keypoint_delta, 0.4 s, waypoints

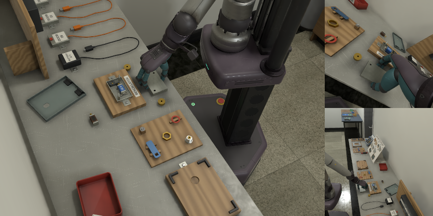R 24 996 849, 1 100 0, -87 0 -49, 51, tips 15 12 124, 23 78 125, 6 77 125, -10 41 57, -21 41 52. Base. Camera 1013, 4 80 59, 100 -6 0

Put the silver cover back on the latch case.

R496465498488499493514499508t501520497i499490498m500490498r500503498l500500500
